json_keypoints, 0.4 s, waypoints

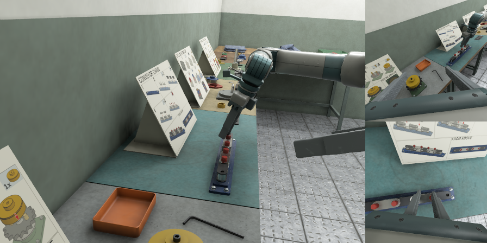R 556 -163 81, 32 -10 -94, -27 -96 1, 35. L 382 434 305, 77 -46 -44, -56 -82 -12, 128. Base. Camera 512 939 488, 17 -93 -32, -98 -19 6
{"right": {"points": [517.3, -151.1, 193.6, 563.6, -137.1, 80.5, 548.7, -189.6, 81.0]}, "left": {"points": [288.9, 489.3, 357.9, 340.1, 373.5, 295.8, 422.9, 494.8, 314.3]}, "base": [0.0, 0.0, 0.000]}

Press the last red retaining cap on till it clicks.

{"right": {"points": [517.9, -151.9, 184.5, 563.1, -136.7, 71.1, 548.4, -188.7, 71.2]}, "left": {"points": [290.7, 488.7, 357.8, 341.8, 373.0, 295.6, 424.6, 494.2, 314.1]}, "base": [0.2, -0.2, 0.000]}
